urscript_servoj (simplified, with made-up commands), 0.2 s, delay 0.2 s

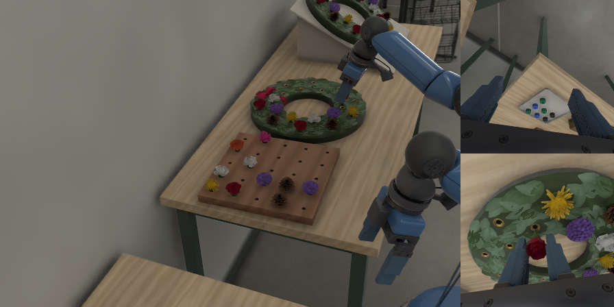R joints 57 2 110 8 -93 -23, 337 -558 810, 29 -19 -94, 55 84 0, 27. L joints -14 1 127 -5 -110 12, 454 137 887, 30 0 -95, 0 100 0, 94. Torso joints 636. Base. Camera 716 800 1618, -2 -81 -58, -99 8 -7
right: servoj([1.0014, 0.0298, 1.9150, 0.1440, -1.6218, -0.3939])
right: rq_move(183)
left: servoj([-0.2516, 0.0126, 2.2079, -0.0787, -1.9252, 0.2139])
left: rq_move(0)
set_torso([0.636])
set_base([0.000, 0.000, 0.0000])

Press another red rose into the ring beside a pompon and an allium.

right: servoj([1.0021, 0.0158, 1.8686, 0.1438, -1.5619, -0.4033])
right: rq_move(210)
set_base([0.000, 0.000, -0.0003])
